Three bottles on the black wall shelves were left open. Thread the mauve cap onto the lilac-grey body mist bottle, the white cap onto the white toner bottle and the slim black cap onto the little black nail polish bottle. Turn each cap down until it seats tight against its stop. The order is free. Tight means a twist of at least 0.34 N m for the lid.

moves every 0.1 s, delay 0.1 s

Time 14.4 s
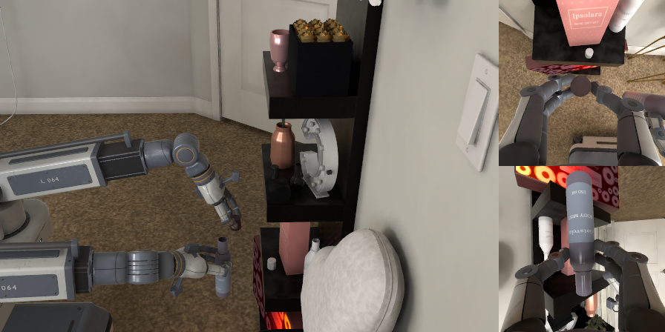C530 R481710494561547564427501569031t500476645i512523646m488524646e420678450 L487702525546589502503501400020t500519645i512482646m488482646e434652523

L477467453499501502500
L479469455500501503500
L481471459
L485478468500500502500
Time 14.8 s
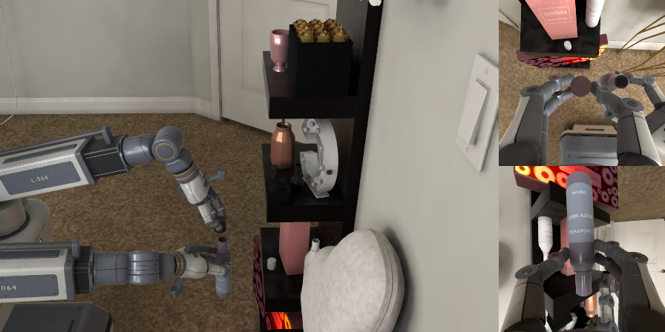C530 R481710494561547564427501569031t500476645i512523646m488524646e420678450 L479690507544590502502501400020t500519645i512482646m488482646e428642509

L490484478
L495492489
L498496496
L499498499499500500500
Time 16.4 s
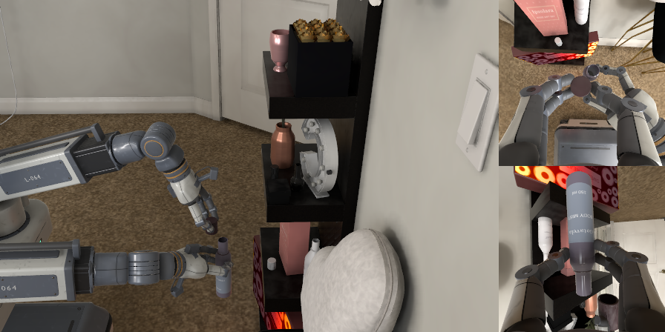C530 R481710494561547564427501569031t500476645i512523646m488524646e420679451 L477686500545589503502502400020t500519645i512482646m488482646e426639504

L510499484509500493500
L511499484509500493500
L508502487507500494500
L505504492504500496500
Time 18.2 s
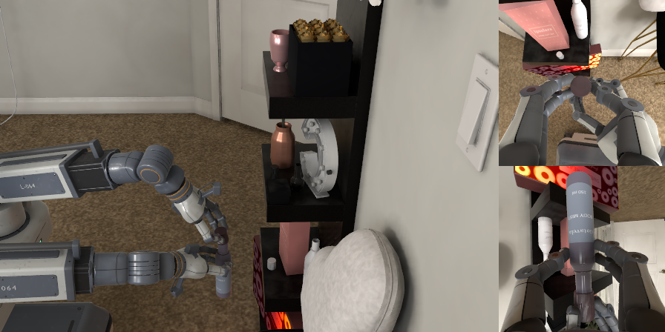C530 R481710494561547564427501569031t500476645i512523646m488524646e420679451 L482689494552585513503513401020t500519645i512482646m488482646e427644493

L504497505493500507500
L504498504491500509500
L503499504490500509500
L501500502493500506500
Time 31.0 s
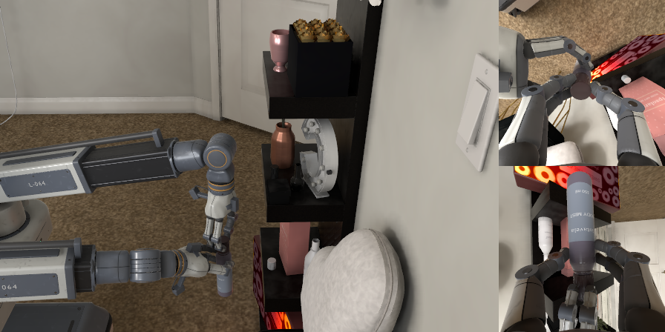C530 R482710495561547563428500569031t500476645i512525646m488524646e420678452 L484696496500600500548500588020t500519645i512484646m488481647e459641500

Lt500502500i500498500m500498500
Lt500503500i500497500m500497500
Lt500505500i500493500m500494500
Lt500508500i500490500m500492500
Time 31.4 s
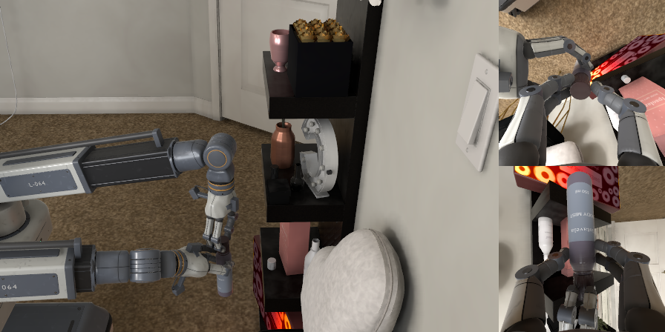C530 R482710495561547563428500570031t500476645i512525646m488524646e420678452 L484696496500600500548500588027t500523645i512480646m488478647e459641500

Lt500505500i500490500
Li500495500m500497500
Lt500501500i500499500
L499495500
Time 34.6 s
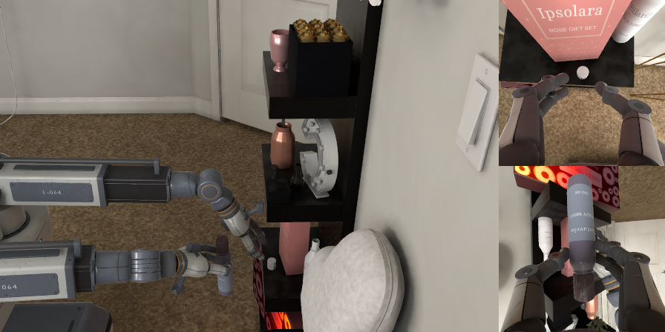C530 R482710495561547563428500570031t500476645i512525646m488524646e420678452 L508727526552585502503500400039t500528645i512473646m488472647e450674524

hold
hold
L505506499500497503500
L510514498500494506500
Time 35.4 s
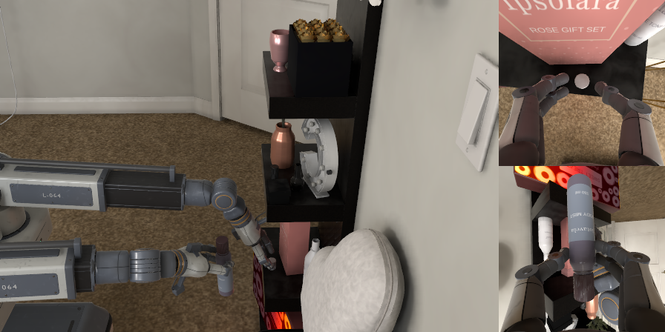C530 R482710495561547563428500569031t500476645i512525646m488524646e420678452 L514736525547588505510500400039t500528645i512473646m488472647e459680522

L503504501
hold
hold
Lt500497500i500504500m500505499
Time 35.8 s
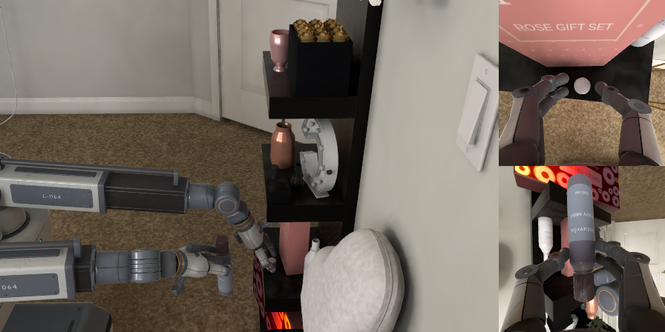C530 R482710495561547563428500570031t500476645i512525646m488524646e420678452 L514737526547588505510500400039t500528645i512473646m488472647e460681522

Lt500496500
Li500504500m500505500
Lt500496500i500504500m500504500
Lt500496500i500504500m500504500
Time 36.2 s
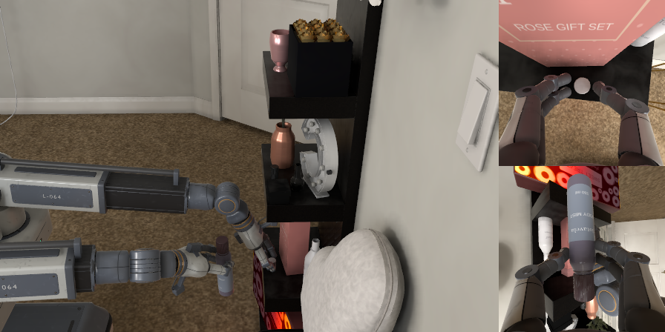C530 R482710495561547563428500570031t500476645i512525646m488524646e420678452 L514737526547588505510500400029t500524645i512478646m488478646e460681522

Lt500496500i500504500m500505500
Lt500496500i500504500m500504500
Lt500496500i500504500m500504500
Lt500496500i500504500m500504500
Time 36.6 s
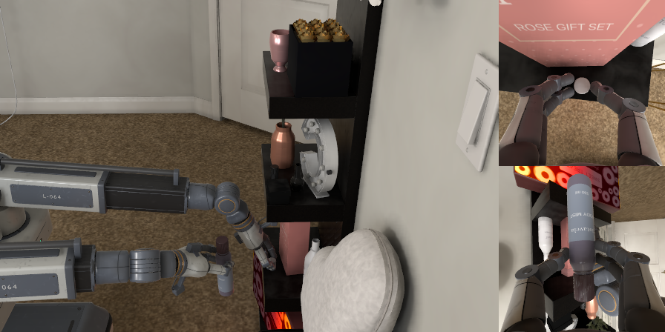C530 R482710495561547563428500570031t500476645i512525646m488524646e420678452 L514737526547588505510500400021t500520645i512482646m488482646e460681522

Lt500496500i500504500m500504500
Lt500501500i500499500m500504500
Lt500500501i500501500m500500501
Lt500496499i500503499m500502499
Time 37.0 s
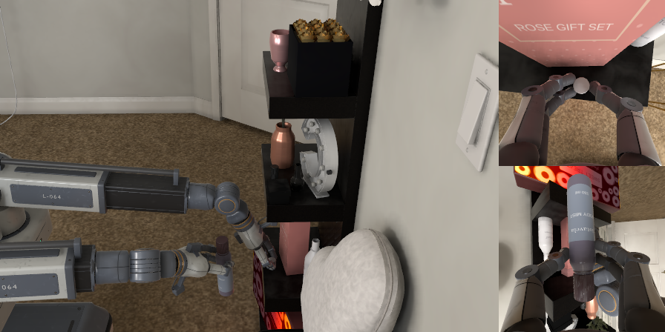C530 R482710495561547563428500570031t500476645i512525646m488524646e420678452 L514737526547588505510500400019t500519646i512482647m488484647e460681522

Lt500492497i500506498m500503498
Lt500494498i500504499m500503499
Li500504499m500503499
Li500505499m500504499
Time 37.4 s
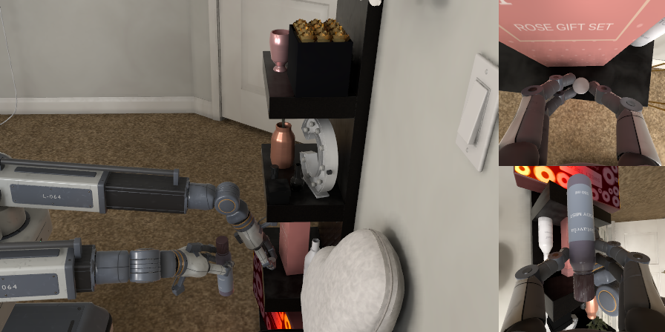C530 R482710495561547563428500569031t500476645i512525646m488524646e420678452 L514737526547588505510500400017t500517645i512483647m488484646e460681522

Lt500494498i500506498
Lm500505498
hold
L499493499t500493498
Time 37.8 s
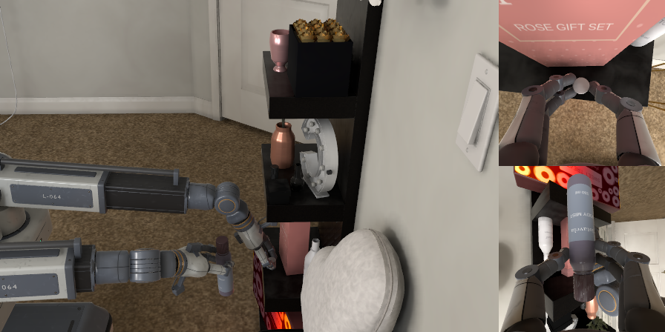C530 R482710495561547563428500569031t500476645i512525646m488524646e420678452 L514737526547588505510500400016t500518645i512484646m488485646e460681522

L498484499
L489476499
L474473499t500493497i500506498
R504498503500502500500 L462470503
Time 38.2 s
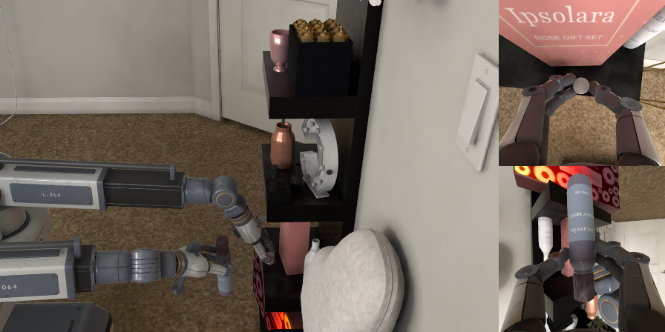C530 R482710495561547563428500569031t500476645i512525646m488524646e420678452 L510730525547588505510500400016t500517645i512484646m488485646e456675522

R513499509500505500500 L459465511t500492497
R525499518500509500500 L463462521i500507498m500505498
R534500526500513499500 L467461529m500506498
R540499530501515499500 L471460532t500492497
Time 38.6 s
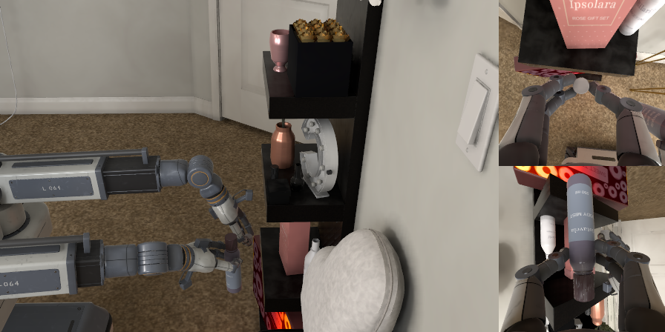C530 R493711503570547554438501579031t500476645i512525646m488524646e426679460 L493714534547588504510500400016t500517645i512484646m488485646e440663528

R542500531501515499500 L472459534
R543500530501512499500 L474461532
R542500527500508500500 L475464530
R535503521500504500500 L480471524
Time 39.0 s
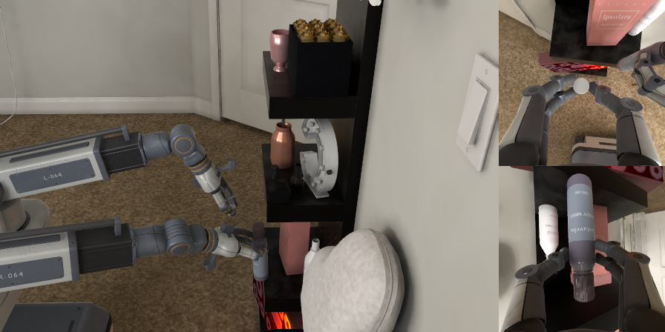C530 R508711513576547544450500586031t500476645i512525646m488524646e439680476 L484700545547588504509500400016t500517645i512484646m488485646e431651538

R524507513 L485478517
R512509507 L491487510
R504507502 L496493504
R500503500
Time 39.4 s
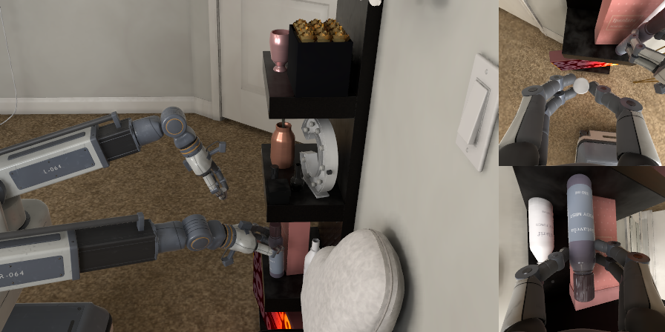C530 R515715517577547543451500587031t500476645i512525646m488524646e445683481 L480695550547588504510500400016t500517645i512484646m488485646e427647542

hold
hold
L499499500
R500499500
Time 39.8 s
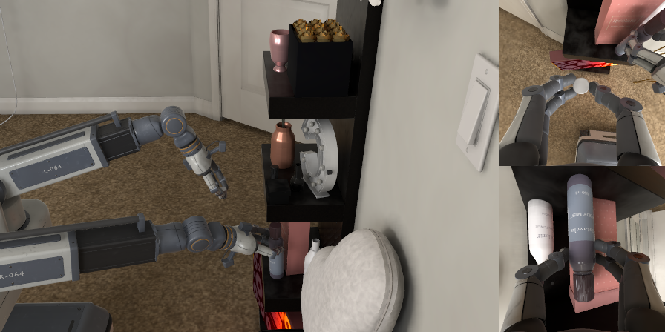C530 R515715517577547543451500587031t500476645i512525646m488524646e445684480 L480695550547588505510500400016t500517645i512484646m488485646e427647542

hold
hold
R500499500 L499499500
hold
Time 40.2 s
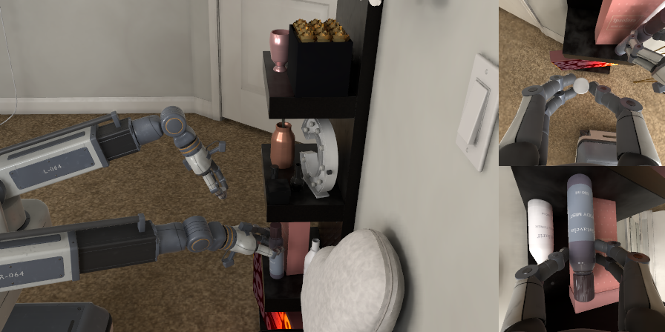C530 R515715517577547543451500587031t500476645i512525646m488524646e446684480 L480695550547588505510500400016t500517645i512484646m488485646e427647542

hold
hold
Rt500512496i500490497m500489497
Rt500499500i500499500m500499500
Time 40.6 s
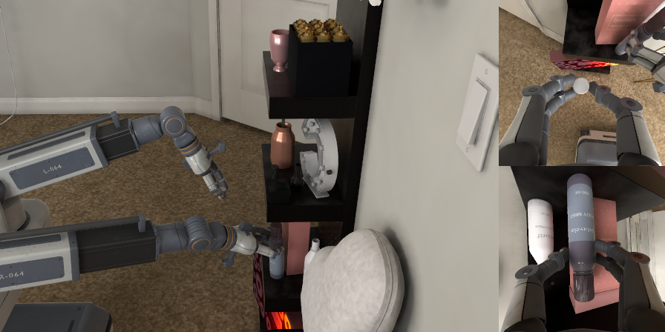C530 R516715517577547543451500587031t500476645i512525646m488524646e446684481 L480695550547588505510500400016t500517645i512484646m488485646e427647542

Rt500499500i500501500m500501500
Rt500498500i500503500m500503500
Rt500498500i500504500m500504500
Rt500494500i500507500m500507500
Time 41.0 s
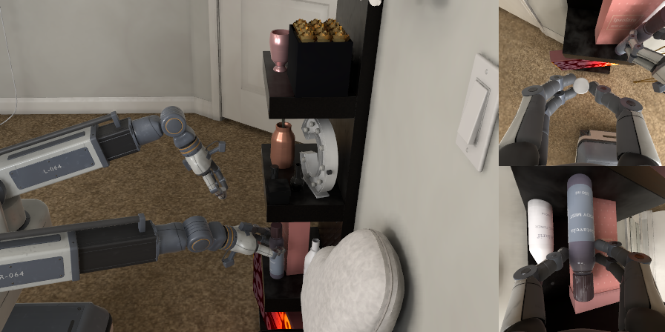C530 R516715517577547543451500587037t500473645i512527646m488527646e446684481 L480695550547588505510500400016t500517645i512484646m488485646e427647542

Rt500493500
hold
hold
hold
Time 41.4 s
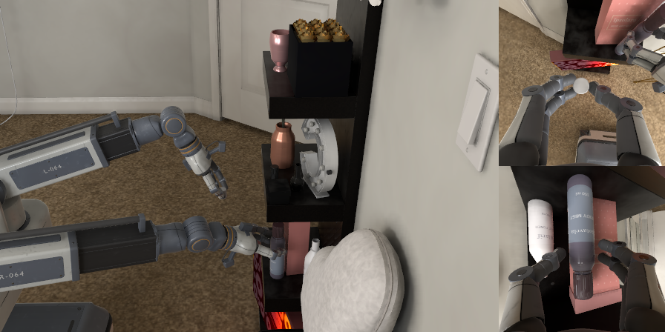C530 R516715517577547543451500587049t500466645i512533646m488533646e446684481 L480695550547588505510500400016t500517645i512484646m488485646e427647542

R495496497t500497500i500503500m500503500
R487491493
R481486485500499500500m500503500
R480483476500498500500
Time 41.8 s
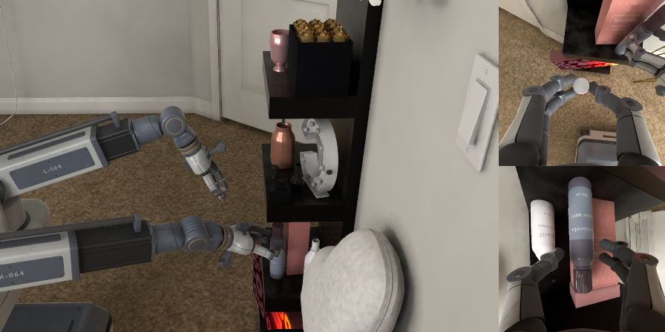C530 R510712513577547544450500587054t500464645i512535646m488535646e442681478 L480695550547588505510500400016t500517645i512484646m488485646e427647542

R492486465500495500500t500497500i500503500m500503500
R513492456500492500500
R532498455501490499500
R540502462501490499500
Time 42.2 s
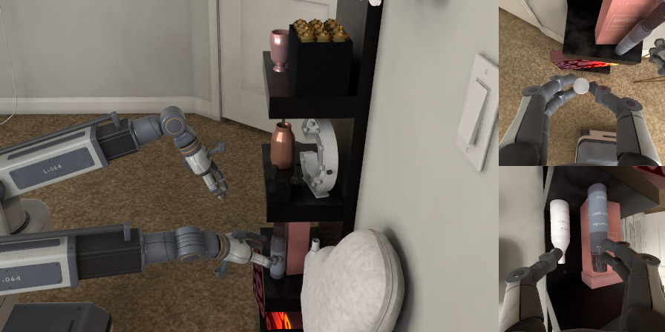C530 R515709499572546551443500582059t500462645i512537646m488537646e446679462 L480695550547588505510500400016t500517645i512484646m488485646e427647542

R536505477500492499500
R528506494
R516505504
R507502504500500500500i500500501
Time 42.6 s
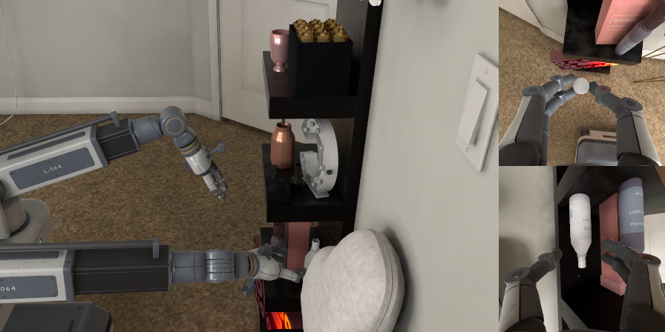C530 R527712495569546556437500577059t500461645i512538646m488538646e460682456 L480695550547588505510500400016t500517645i512484646m488485646e427647542

R501499501
hold
hold
hold
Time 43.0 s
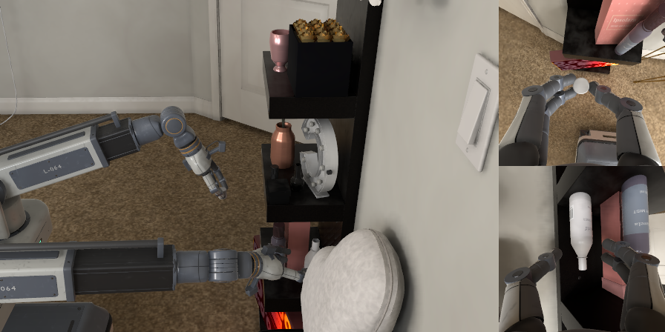C530 R527712495569546556437500577059t500461645i512538647m488538646e460682456 L480695550547588505510500400016t500517645i512484646m488485646e427647542

hold
R499498500
hold
hold
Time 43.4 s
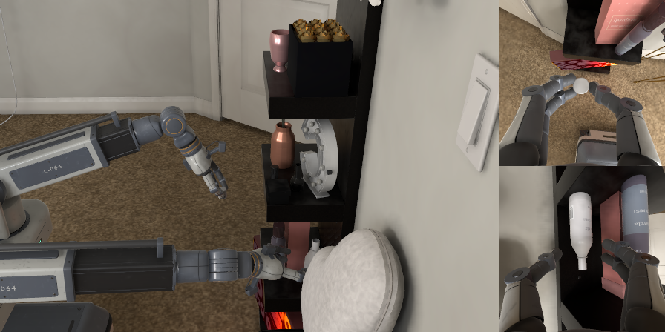C530 R527712495569546556437500577059t500461645i512538647m488538646e460682456 L480695550547588505510500400016t500517645i512484646m488485646e427647542

hold
R506502505
R512506510501500499500
R518510514
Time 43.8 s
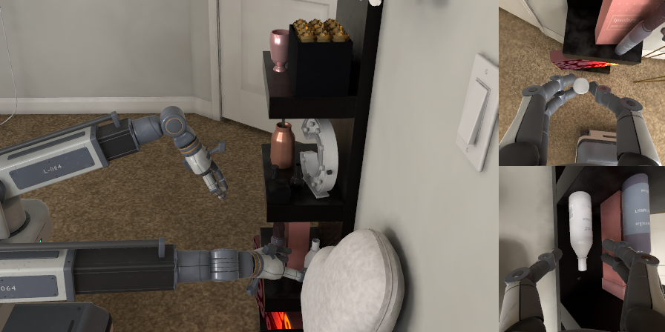C530 R529713497569545556437500577059t500461645i512538647m488538646e463683457 L480695550547588505510500400016t500517645i512484646m488485646e427647542

R519510514 Lm500505499
R518510515
R516509514
R512507510
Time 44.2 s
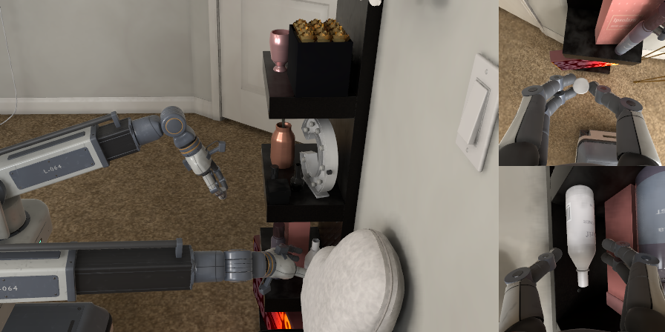C530 R537718503569545557437500577059t500461645i512538647m488538646e470687462 L480695550547588505510500400016t500517645i512484646m488485647e427647542

R508504506
R503501503
R501499502
hold
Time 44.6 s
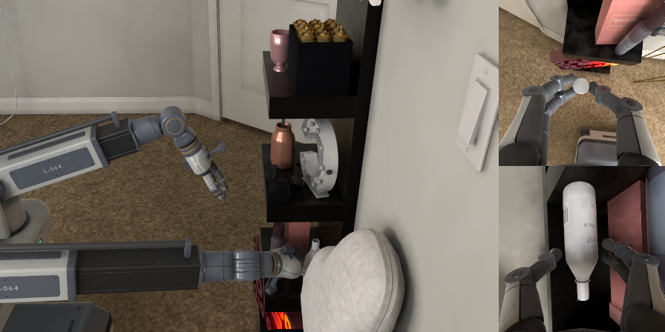C530 R539719504569545557437500577059t500461645i512538647m488538646e472689464 L480695550547588505510500400016t500517645i512484646m488485647e427647542

Rt500505501i500495500m500495501
hold
Ri500495500m500495500
Rt500505500i500495500m500495500
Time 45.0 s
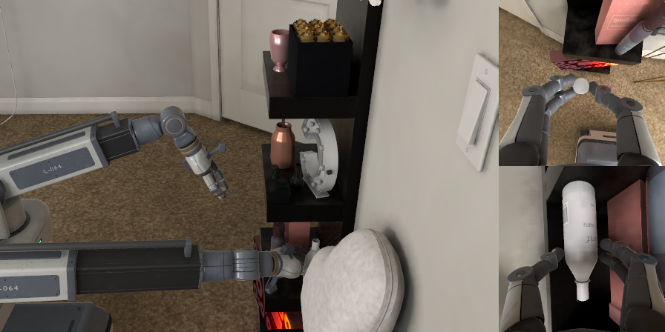C530 R539719504569545557437500577051t500466646i512534647m488534647e472688464 L480695550547588505510500400016t500517645i512484646m488485647e427647542

Rt500505500i500495500m500494500
Rt500506500i500495500
Rt500501500i500494500m500494500
Rt500505499i500496499m500496499
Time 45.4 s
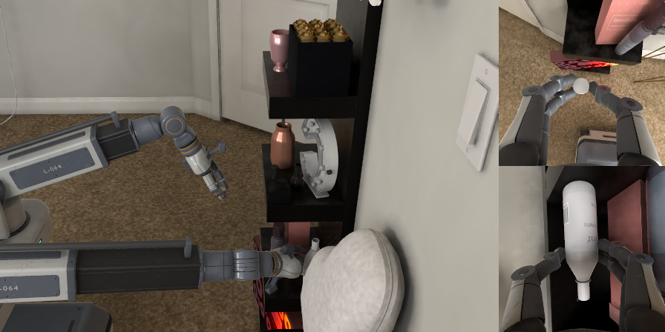C530 R539719504569545557437500577044t500468646i512530647m488530647e472688464 L480695550547588505510500400016t500517645i512484646m488485647e427647542

Rt500516495i500489497m500489497
Rt500526491i500483495m500483495
Rt500529490i500481494m500480494
Rt500528490i500480494m500479494
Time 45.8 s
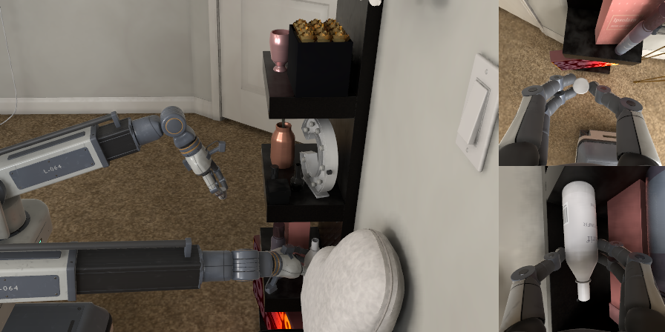C530 R539719504569545557437500577041t500470645i512528647m488528647e472688464 L480695550547588505510500400016t500517645i512484646m488485647e427647542

hold
hold
R496491497
R492485493 L499498498
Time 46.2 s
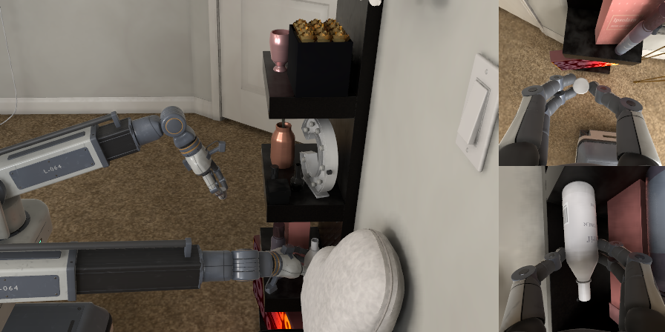C530 R538719504569545557437500577041t500470645i512528647m488528647e472688464 L480695550547588505510500400016t500517645i512484646m488485647e427647542

R481485484 L499496490500500501500
R470492476 L498494479500501501500
R462496470 L497492465500502502500
R460497470 L496490455500502502500
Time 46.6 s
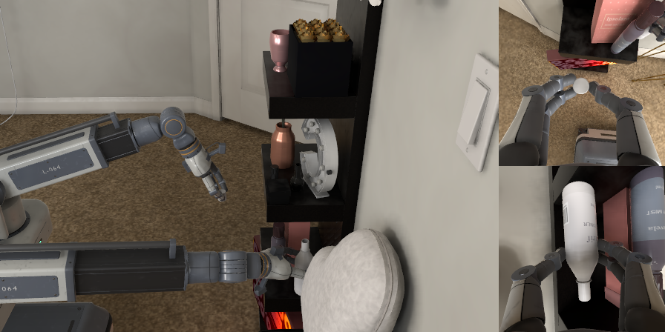C530 R528716496569545557437500577041t500470645i512528647m488528647e461685457 L479693543546589504508500400016t500517645i512484646m488485647e427645536

R459498472500499500500 L496487447500503503500
R457498477500498500500 L495486444500503503500
R454497485500497501500 L495487442500503504500
R452497494499497501500 L495488443500502503500
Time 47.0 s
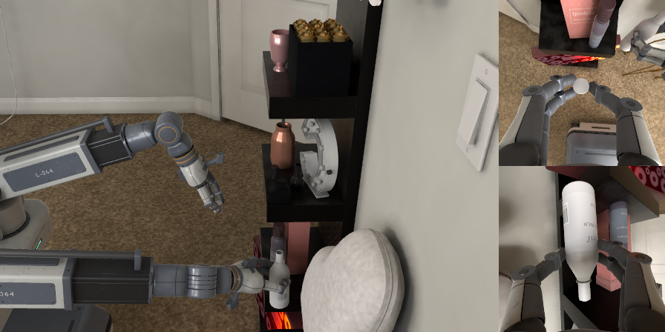C530 R509715486567545558435500576041t500470645i512528647m488528647e445684448 L478688518541591503504501400016t500517645i512484646m488485647e428641519

R451497504499496501500 L497493446499502502500
R452496510499495501500 L498500452499502502500
R454496513500494501500 L499505463
R458496514499494501500 L499506475
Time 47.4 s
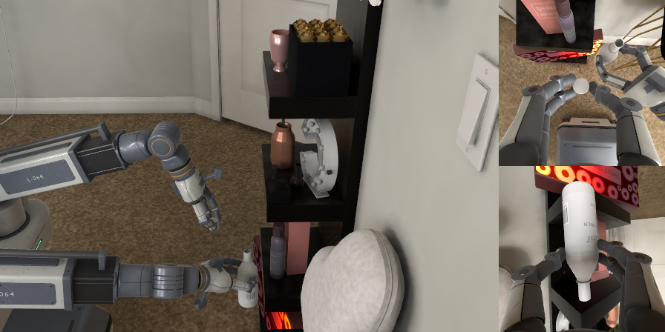C530 R490714490563547562430500571041t500470645i512528647m488528647e429682448 L477689500539592502503501400016t500517645i512484646m488485647e429640504

R467497511 L499504488
R477497508500497500500
R488498504
R496498502500499500500
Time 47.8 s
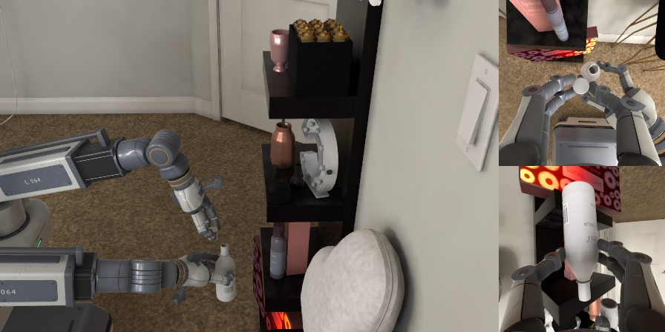C530 R482714492561547564427500569041t500470645i512528647m488528647e420682449 L477690498539592501502500400016t500517645i512484646m488485647e429641502

L499498500
hold
hold
L503498495503500496500
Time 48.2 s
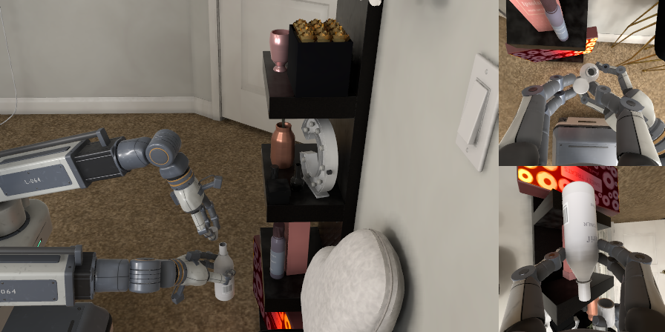C530 R482714492561547564427500569041t500470645i512528647m488528647e420681449 L477689498539592501502500400016t500517645i512484646m488485647e429641502

L506497490506500492500
L508497486507500489500
L508497487507500488500
L507500489506500491500
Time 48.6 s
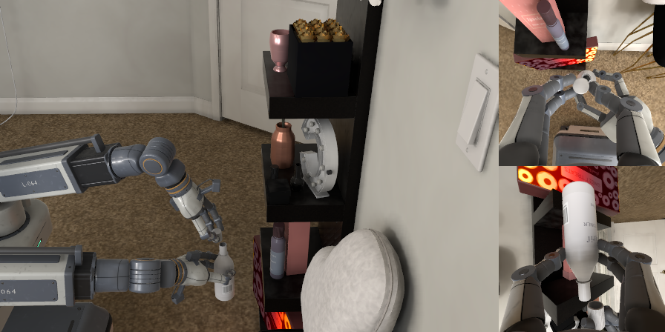C530 R482714492561547564427500569041t500470645i512528647m488528647e420681449 L480689494550586509503508400016t500517645i512484646m488485647e426643495

L504503493504500494500
L502503497502500497500
hold
hold
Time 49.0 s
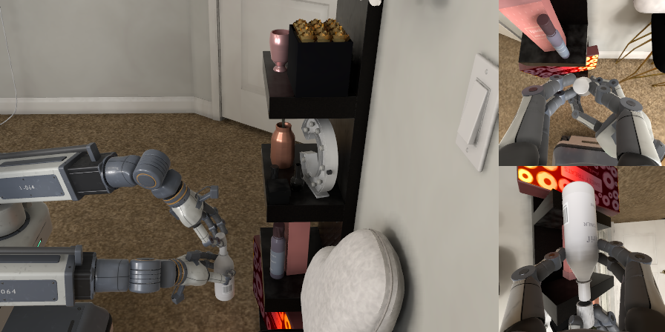C530 R482714492561547564427500569041t500470645i512528647m488528647e420681449 L482690492555583512504512401016t500517645i512484646m488485647e425646492

Lm500506498
hold
L499500501
L499502501
L500503501500501500500
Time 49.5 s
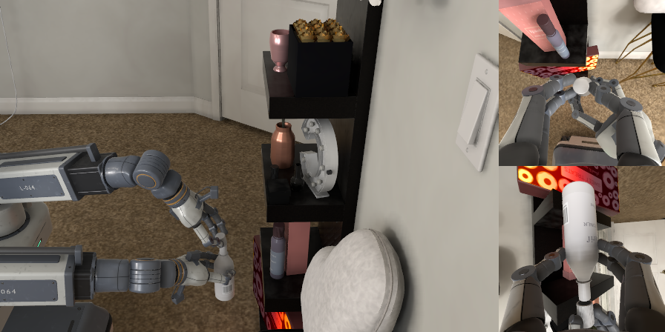C530 R482714492561547564427500569041t500470645i512528647m488528647e420681449 L482690492555583512504512401016t500517645i512484646m488485647e424646492

L500502501
L501501502
L502500503499500501500
L503499503497500503500
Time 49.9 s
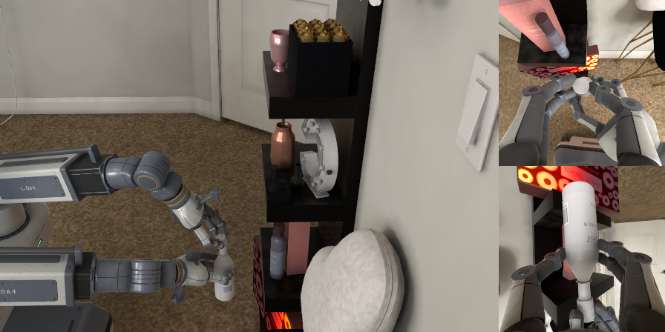C530 R482714492561547564427500569041t500470645i512528647m488528647e420681449 L482692493555583511503512401016t500517645i512484646m488485647e425647493

L503498504495500505500
L503498504492500508500
L503498503490500509500
L502499503491500509500
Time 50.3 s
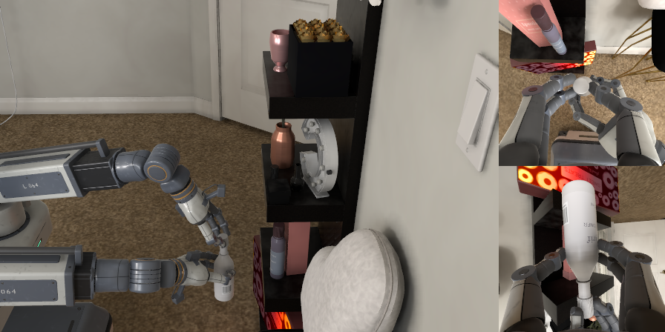C530 R482714492561547564427500569041t500470645i512528647m488528647e420681449 L483692494545589501502500400016t500517645i512484647m488485647e431644498

L500500501
L499502500
L498503498
L498504498501500499500
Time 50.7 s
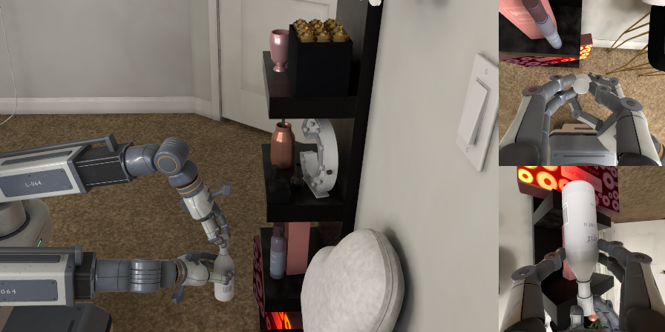C530 R482714492561547564427500569041t500470645i512528647m488528647e420681449 L483693494542591499502498400016t500517645i512484647m488485647e433644500

L498504498
L498505499
L499505500
L500504500
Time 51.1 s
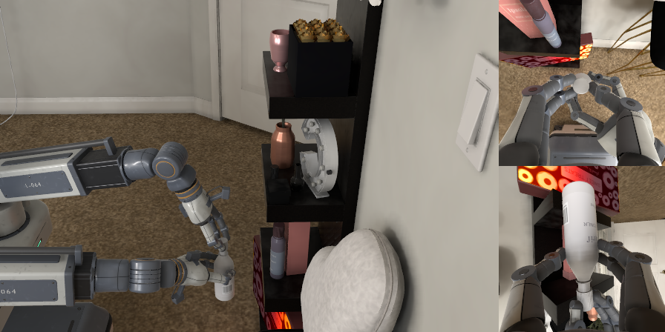C530 R482714492561547564427500569041t500470645i512528647m488528647e420681449 L483695494543590500502499400016t500517645i512484647m488485647e432646499

hold
hold
hold
hold
